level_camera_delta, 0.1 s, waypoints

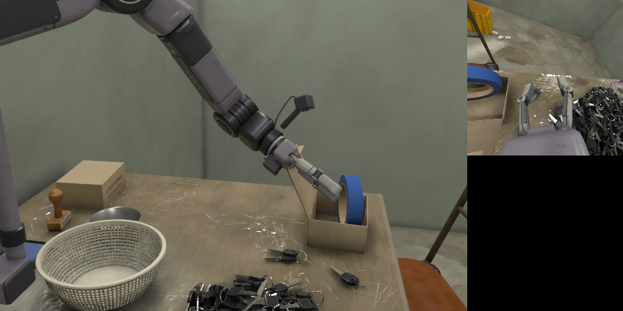R 150 295 646, 73 47 -49, -17 -57 -80, 44. Camera 437, 0 35 94, 100 0 0

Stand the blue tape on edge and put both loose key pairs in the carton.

R500503495518519500500
